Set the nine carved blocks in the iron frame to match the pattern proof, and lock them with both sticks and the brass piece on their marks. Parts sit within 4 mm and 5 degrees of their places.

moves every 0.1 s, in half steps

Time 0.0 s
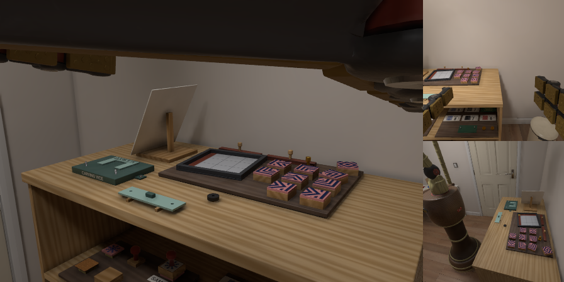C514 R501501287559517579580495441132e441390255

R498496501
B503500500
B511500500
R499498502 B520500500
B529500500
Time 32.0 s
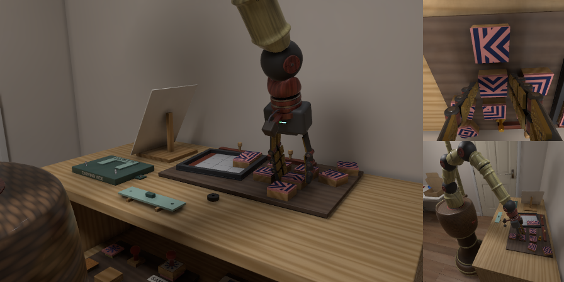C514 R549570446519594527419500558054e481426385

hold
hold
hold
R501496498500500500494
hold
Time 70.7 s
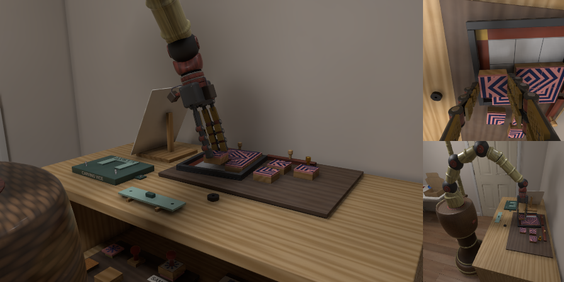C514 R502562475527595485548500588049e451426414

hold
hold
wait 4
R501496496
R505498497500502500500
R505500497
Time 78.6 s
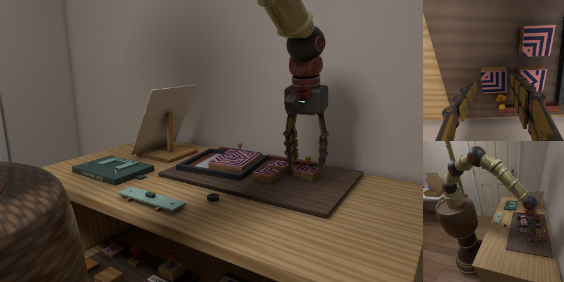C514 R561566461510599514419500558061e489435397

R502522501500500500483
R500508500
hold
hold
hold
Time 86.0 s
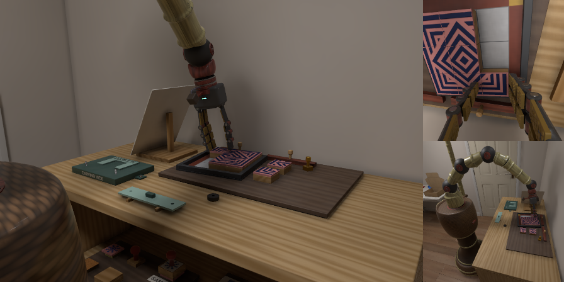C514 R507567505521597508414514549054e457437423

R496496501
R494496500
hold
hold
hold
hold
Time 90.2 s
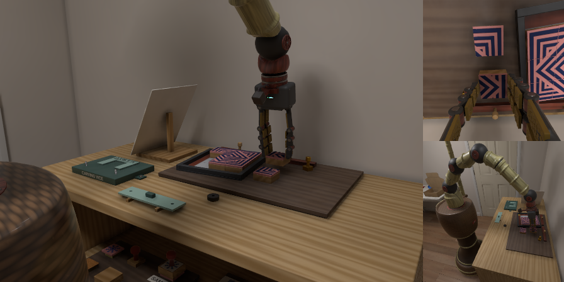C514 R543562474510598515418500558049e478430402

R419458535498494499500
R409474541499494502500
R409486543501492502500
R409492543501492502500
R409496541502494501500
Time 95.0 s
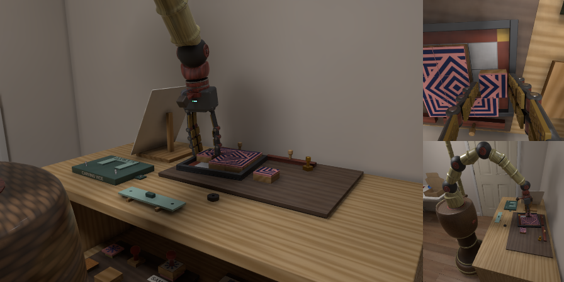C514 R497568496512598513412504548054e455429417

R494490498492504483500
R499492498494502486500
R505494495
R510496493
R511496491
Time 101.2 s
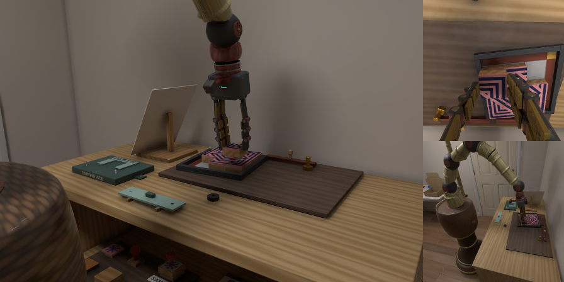C514 R514556471510599514415501553049e463416398

R417496549501492502500
R417500549502494501500
R420508548502494501500
R428514542501494502500
R453520528501496502500
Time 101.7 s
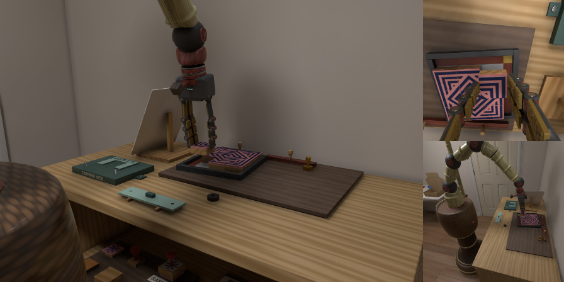C514 R493559484508599515412500548049e453417405

R478518512
R493510502
R501500498
hold
R499496498
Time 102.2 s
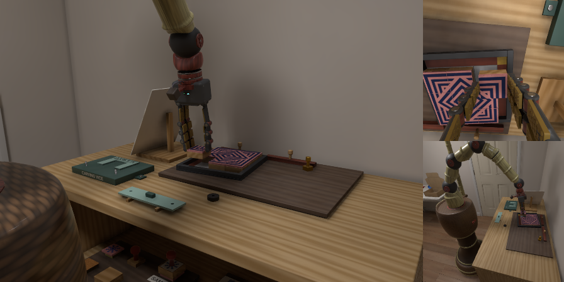C514 R491561485508599515412500548049e452419407

hold
hold
R501498496
R501502496
R499506496
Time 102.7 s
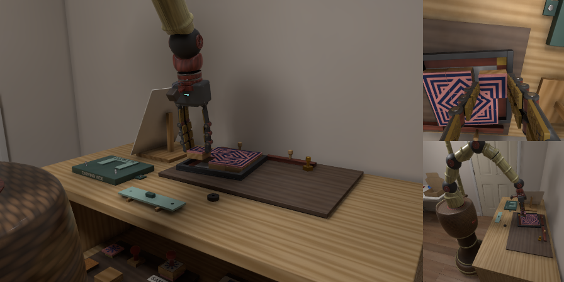C514 R491562485508599515412500548049e452420408

R499506498
R499504498
R501504498
R501506496
R499506496
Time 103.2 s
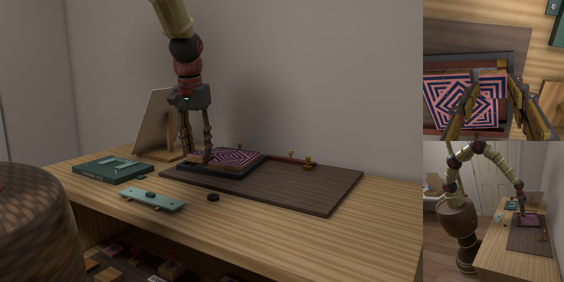C514 R491565485508599515412500548049e453421409

R499506498
R501506498
R501506498
R501506498
R500504500
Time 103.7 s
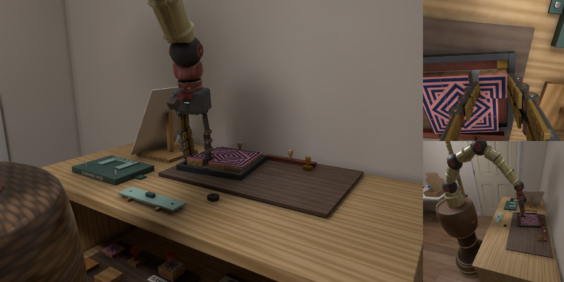C514 R491567485508599515412500548049e453423410

R502502501
R501502498500500500510
R501500498501500498505
R501498498
hold
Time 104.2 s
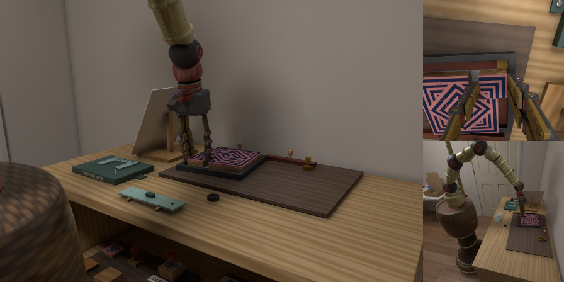C514 R491568485509599515412500548050e453423411

hold
hold
R499494496499500498500
R497490497494502490500
R494490498492502485500
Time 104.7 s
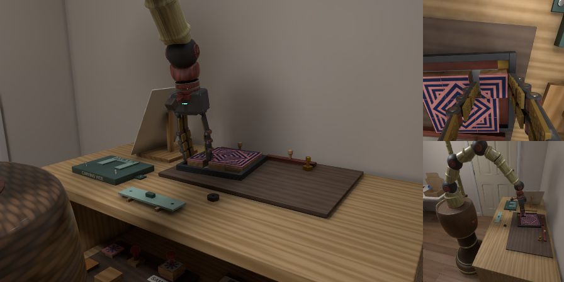C514 R491568486513598512413506549054e452423411

R494490500490502483500
R499490498494502486500
R505492495
R510496493
R513496491
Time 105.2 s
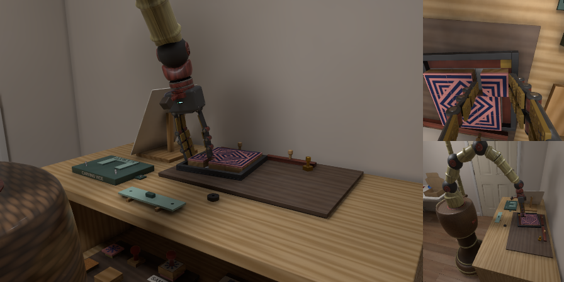C514 R492567485521597508414514549054e449423412

R510496493
R508496494
R508496492
R508496492
R508496492
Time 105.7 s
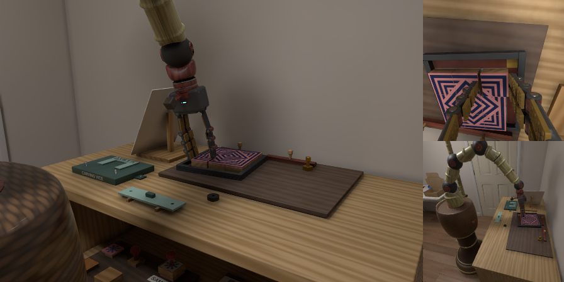C514 R495567484521597508414514549054e450423412

R508496492
R504496495
R496496499
R493496502
hold
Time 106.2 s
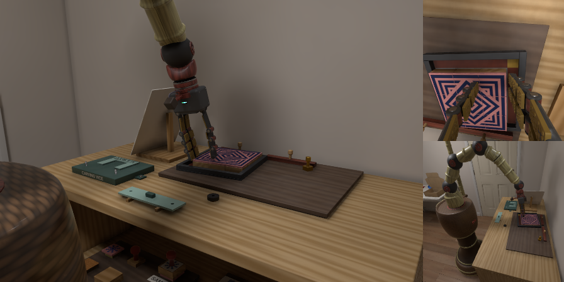C514 R495567484521597508414514549054e450423412

R499496498
hold
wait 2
R501476498
R505458505500502500471
R524448525502504501500
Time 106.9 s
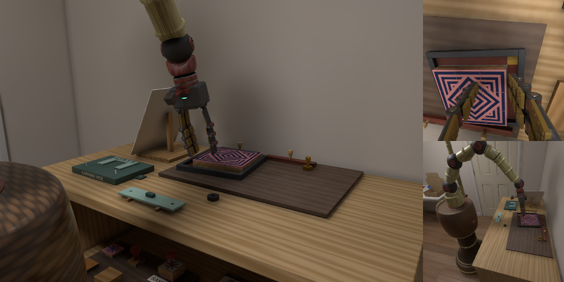C514 R495562485521597508414514550054e450421410

R543456545503504503500
R559468562505506505500
R565482566505506504500
R565492566506506502500
R563494565508508502500
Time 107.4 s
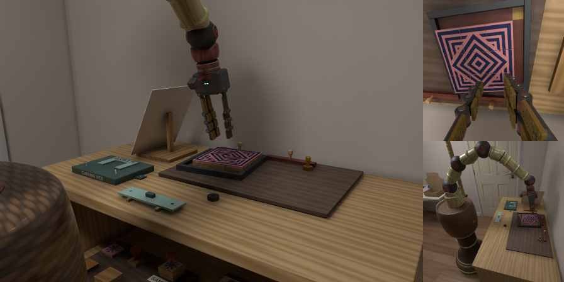C514 R510556501518598510417510554032e458429416

R559498562508506502500
R555504555508506502500
R537514537
R520518518504502501500
R505510504
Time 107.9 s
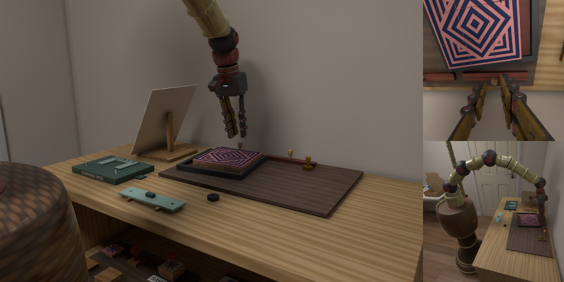C514 R522559514516598513419505558025e465442423

hold
hold
hold
R504516501
R506530502
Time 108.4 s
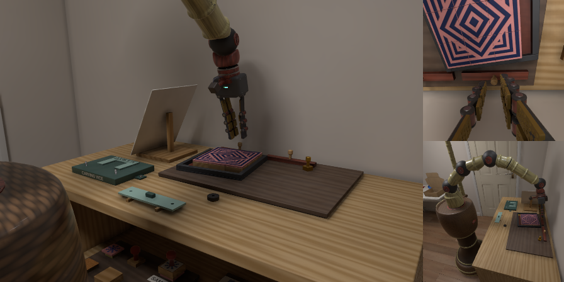C514 R522561514516598514419505558025e465444423

R506530502
R504516501501498498481
R501506498
R499500496500500500500
hold
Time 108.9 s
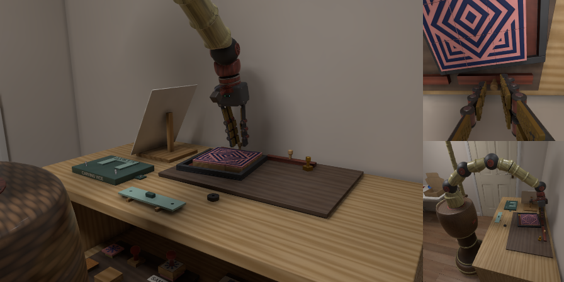C514 R523566515516598514419506558024e466447425

hold
hold
hold
hold
hold
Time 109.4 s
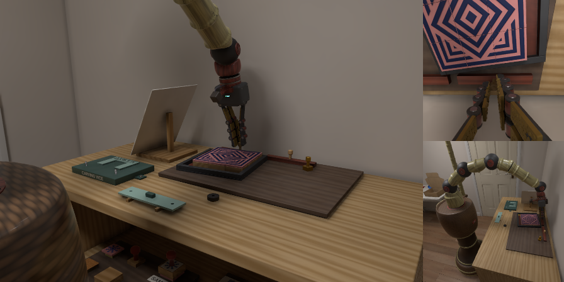C514 R523566515516598513419505558011e466448425

hold
hold
R499496496
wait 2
R497472495
R493452494502498501500
R490450491502484501500
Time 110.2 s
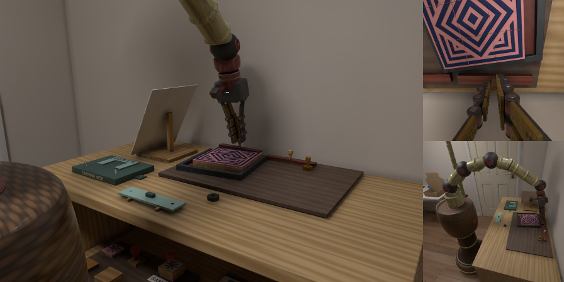C514 R523562515516598514418505558011e465444423

R485468485500470500500
R483480487500464500500
R481484486500464500500
R480486484498464499500
R478486483500464500500
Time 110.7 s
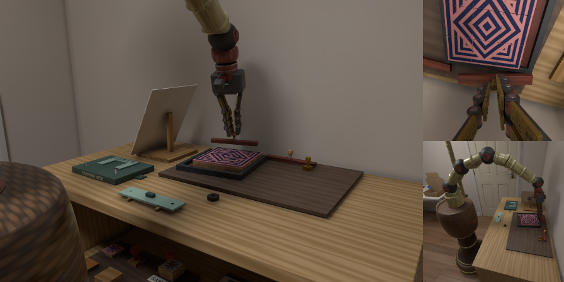C514 R518557512511598518405506530011e464437419

R477488485500462500500
R478490483500462500500
R478492483499464502500
R478492483499464502500
R477492485500464500500
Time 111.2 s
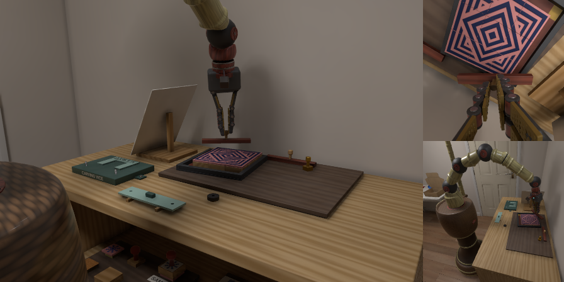C514 R512555508504598521400505495011e463432416

R477492485500464500500
R478492483500464500500
R478494483500462500500
R478496483500462500500
R478496483500464500500
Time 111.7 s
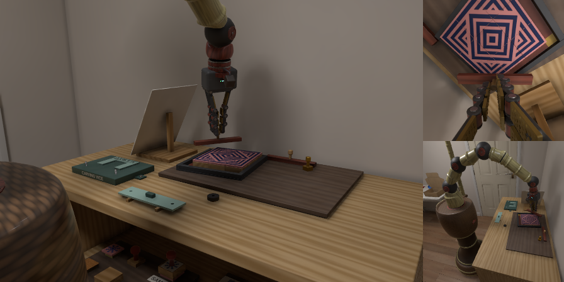C514 R506554505497598521408506461011e462429414

R478496483500464500500
R477496485500464500500
R477498485500464500500
R477498485499464502500
R475498485499462502500
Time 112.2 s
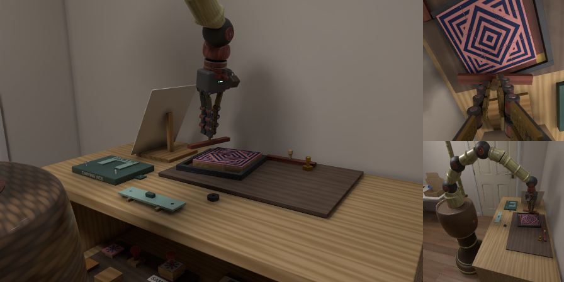C514 R499555501490598519426505433011e462428413

R477500485500462500500
R477504485500464500500
R479506486500468500500
R486510490500476500500
R492512492500484500500
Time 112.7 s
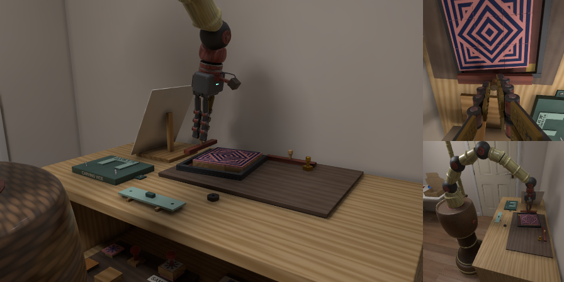C514 R494557499485598515450505413011e461429413

R497506495
hold
hold
hold
hold
R501500498501498498500
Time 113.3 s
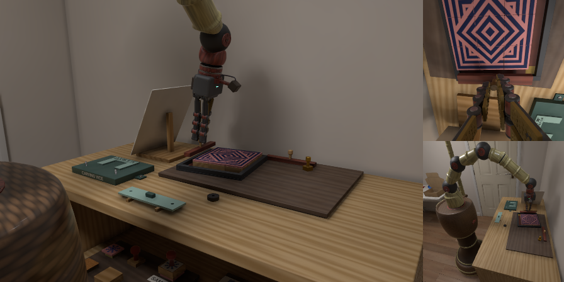C514 R494558498484598514453505412011e461430414

R500506500499498496500
R498506499498498493500
R496504499496500491500
R497504497498500491500
R499504496498500493500
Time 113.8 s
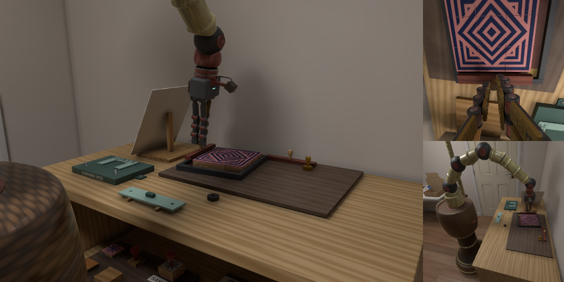C514 R493560499490599512454506411011e459430415

R502502494
R503500497
R504498495
R504496495
hold
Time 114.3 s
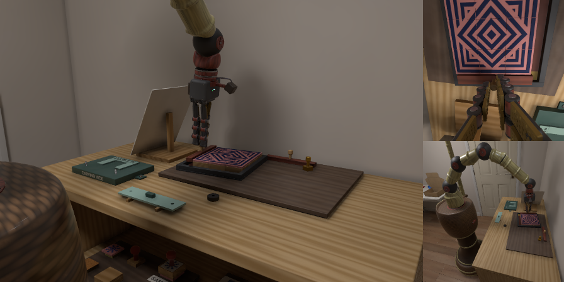C514 R494561498491599511454506411011e459431415

R501496496
hold
hold
R499498496
R499502498
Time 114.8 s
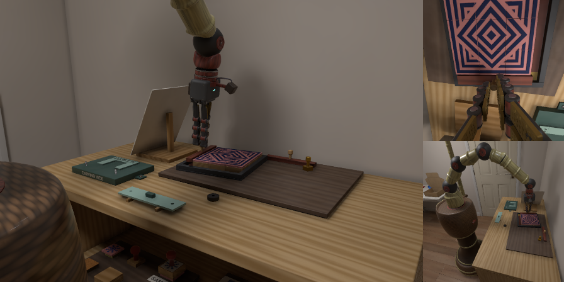C514 R494562498491599511454506411011e459431415

R499504498
R501506498
R500506500
R502508501
R503504503
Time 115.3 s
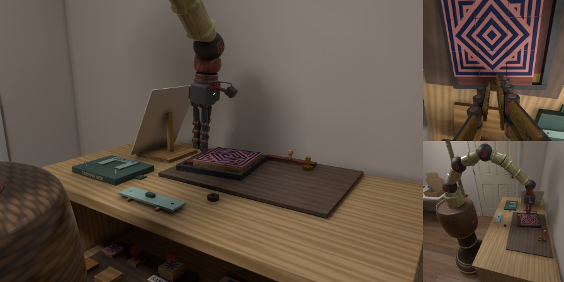C514 R494565499491599511454506411011e460433417

R504502501
R502500501500500500514
hold
hold
R501498498
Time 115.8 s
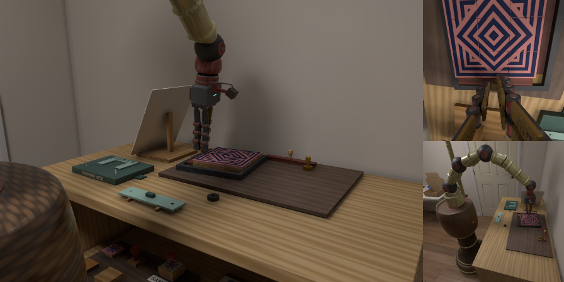C514 R495565500491599511454506411016e460434417

hold
hold
hold
hold
hold
R503474497
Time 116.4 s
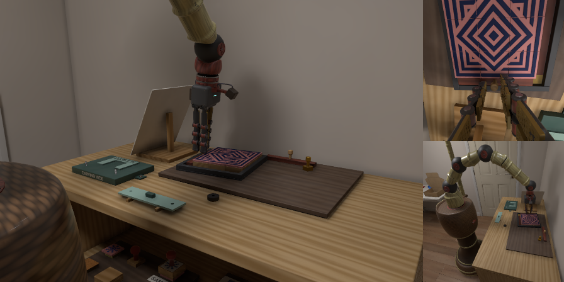C514 R495565499491599511454506411025e460434417

R509454496502504501500
R523452492502516501500
R535470487501528502500
R544482490503536505500
R548486491503538505500
